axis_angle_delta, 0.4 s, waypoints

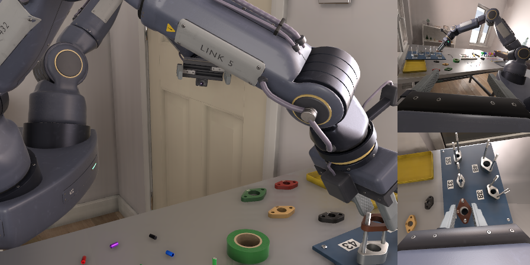R 690 -288 76, 48 30 -83, 54 -84 0, 34. L 423 225 173, 9 -99 -7, -99 -10 11, 110. Camera 481 -809 344, -7 95 -29, 100 7 0

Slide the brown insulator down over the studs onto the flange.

right position: 0.0 0.0 -3.1; gripper: 2.4
left position: 0.0 0.0 0.0; rotation: 0.09 -1.00 -0.02 0.1
